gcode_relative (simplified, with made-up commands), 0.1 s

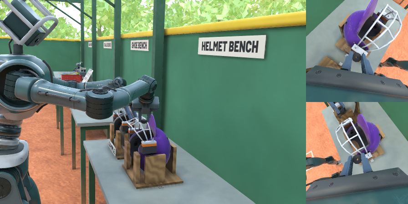R 546 -98 324, 13 55 -82, 97 -24 -1, 25. L 568 168 271, 24 -52 -82, -91 -41 0, 25. Base. Camera 148 -1361 640, 32 93 -18, 95 -32 3

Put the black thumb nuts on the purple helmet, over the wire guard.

T1 G91 G1 X10.0 Y-4.5 Z-10.6 A0.0 B-0.4 C0.8 S12.8
T2 G91 G1 X4.3 Y-1.8 Z-0.4 A-0.3 B0.2 C-3.5 S12.8
